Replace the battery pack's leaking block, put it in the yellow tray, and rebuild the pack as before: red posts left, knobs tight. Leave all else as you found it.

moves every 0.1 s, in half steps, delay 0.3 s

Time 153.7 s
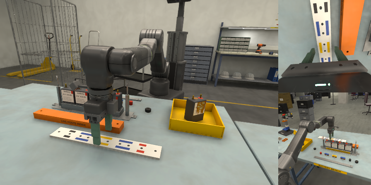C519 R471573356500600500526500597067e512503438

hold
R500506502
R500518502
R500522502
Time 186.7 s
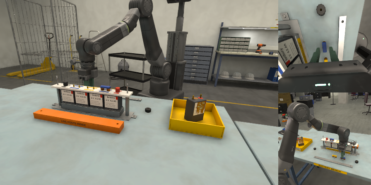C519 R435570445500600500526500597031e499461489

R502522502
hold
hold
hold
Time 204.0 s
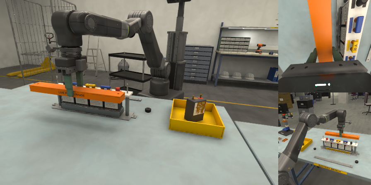C519 R441547388500600500526500597047e500480460

R521500572
R513518545
R505530519
R503528504
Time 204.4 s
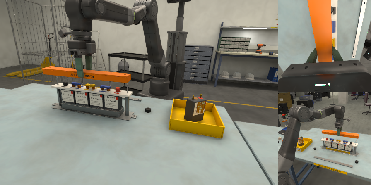C519 R446536406500600499526501597047e506465476

hold
hold
hold
R500500502
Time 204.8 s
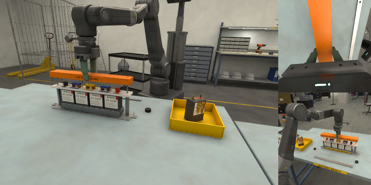C519 R447542412500600500526500597047e507463479

R500506502
R500510502
R500510502
R502508502
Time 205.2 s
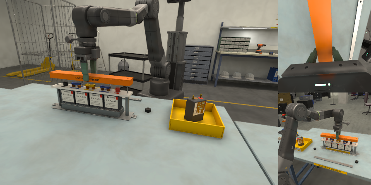C519 R447542412500600500526500597047e507463479

R502506502
hold
R500500500
R500504502
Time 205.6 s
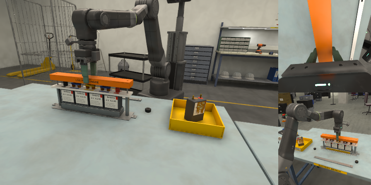C519 R447545412500600500526500597047e507463479

R500508502
R500510502
R502510502
R502508502
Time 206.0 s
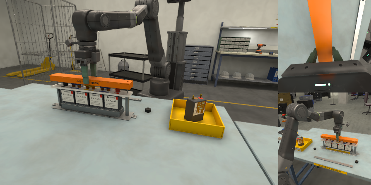C519 R447546411500600500526500597047e507463478

R500508502
R500510502
R502510502
R502510502
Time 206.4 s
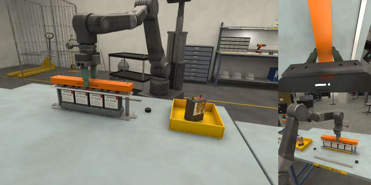C519 R447548412500600500526500597047e507464478

R502508502
hold
hold
R502500502500500500514
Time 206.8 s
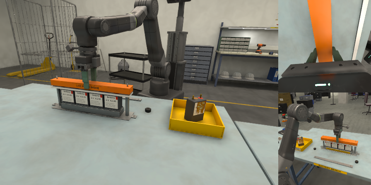C519 R447550412500600500526500597047e506464477

hold
hold
hold
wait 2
R500492500
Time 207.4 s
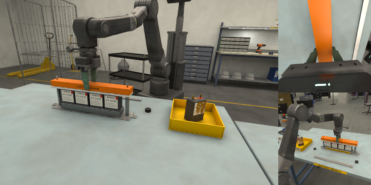C519 R447551412500600500526500597047e506464477

R500472500
R501454510
R510450539
R518460566
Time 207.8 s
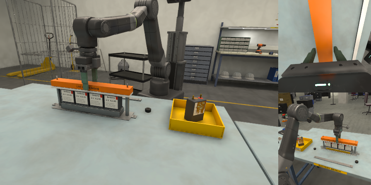C519 R447550411500600500526500597061e506464477

R525480587
R528500595
R529508599
R529512597
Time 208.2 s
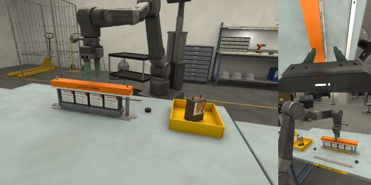C519 R450541421500600500526500597061e510459485

R526522595
R525538587
R520562568
R515582546
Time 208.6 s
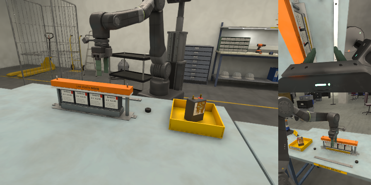C519 R456544442500600500526500597061e517451500

R508592525
R504590512
R501574504
R500550502
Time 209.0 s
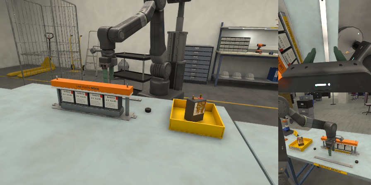C519 R459559455500600500526500597061e519449506

R502522502
R502504502
hold
R500498500
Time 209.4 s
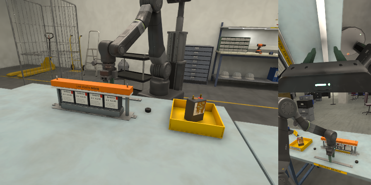C519 R459573456500600500526500597061e514452499

hold
R500498500500500500477
R502506502
R502516502
R500520500
R500520500
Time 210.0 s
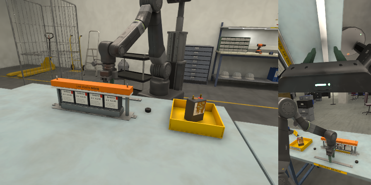C519 R459573456500600500526500597061e513452498

R502514502
R502506502
hold
hold
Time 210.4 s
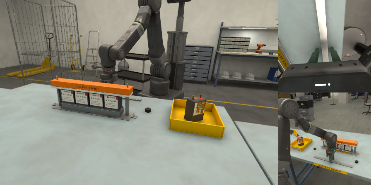C519 R459577456500600500526500597038e511454496

R500498502500500500461
hold
hold
hold
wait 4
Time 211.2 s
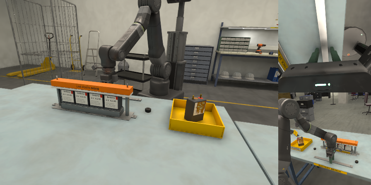C519 R459578456500600500526500597038e511454496

hold
R502482500
R502456500
R500426500
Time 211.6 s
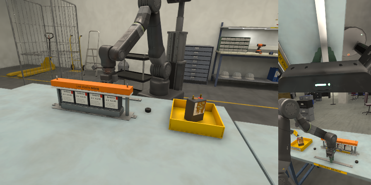C519 R459578456500600500526500597021e511454496

R500402498
R496394484
R491398465
R485416440
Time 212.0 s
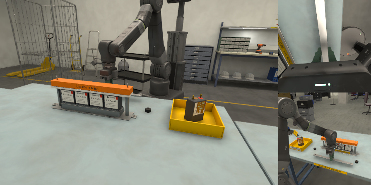C519 R459569456500600500526500597021e515452500

R478436418
R474456405
R471470399
R473476397
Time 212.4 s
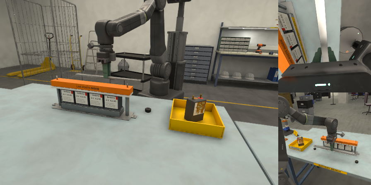C519 R457548448500600500526500597021e519450504

R473476397
R477484414
R483500440
R491504467
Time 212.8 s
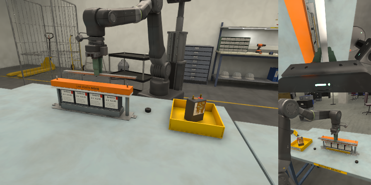C519 R451540426500600501526499597021e512456490

R498502488
hold
hold
hold
